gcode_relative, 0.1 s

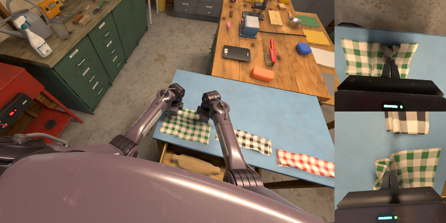R 537 -77 899, 0 0 -100, -100 0 0, 2. L 536 90 899, 0 0 -100, 100 -1 0, 2. Base. Camera 123 18 1617, 50 14 -86, 27 -96 0

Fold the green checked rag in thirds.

T1 G91 G1 X-1.0 Y-0.3 Z5.8 A0.0 B0.0 C0.0 S5.5
T2 G91 G1 X-0.8 Y0.5 Z6.3 A0.0 B0.0 C0.0 S5.2
